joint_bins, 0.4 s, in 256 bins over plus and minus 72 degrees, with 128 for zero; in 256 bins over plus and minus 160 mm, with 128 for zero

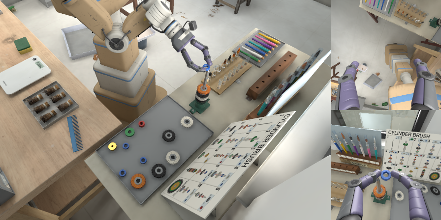R joints 29 -8 -25 108 82 -58 36, 554 -266 267, 84 -23 -49, -27 -96 0, 21, tips 0 -19 146, 0 19 146. L joints 148 -1 -146 66 -78 73 -138, 421 215 479, 0 0 -100, 0 -100 0, 126, tips 0 75 146, 0 -74 147. Torso joints 574. Base. Camera 622 -822 804, -20 51 -83, 93 37 1

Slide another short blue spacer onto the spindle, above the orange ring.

128 127 124 124 125 129 134 13 128 128 128 128 128 128 128 128 129 128 128 127 128 255 128 128 128 128 128 128 129 128 128 128
